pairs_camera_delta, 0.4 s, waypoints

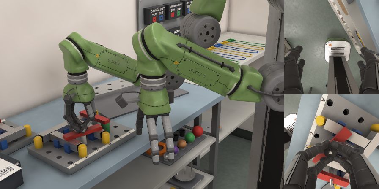R -190 100 1146, 1 93 37, -98 -6 19, 0, tips 20 -11 146, 18 5 146, -18 9 146, -18 -1 145. L 29 120 905, 2 93 38, -26 -36 90, 126, tips 18 74 147, 18 -74 147, -18 -74 147, -18 74 147. Base. Camera 606, -2 -93 -38

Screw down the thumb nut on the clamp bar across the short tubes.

R: position x=+3 y=-2 z=-2 rotation rx=+0.5 ry=+1.5 rz=+0.4 grip=+29 thumb thumb_x=-2 thumb_y=-13 thumb_z=+1 index index_x=+0 index_y=+17 index_z=+1 middle middle_x=+0 middle_y=+11 middle_z=+1 ring ring_x=+0 ring_y=-27 ring_z=+2 | L: position x=+2 y=+0 z=+0 rotation rx=+0.0 ry=+0.0 rz=+0.1 | base forward=+0 left=+0 turn_left=+0.0
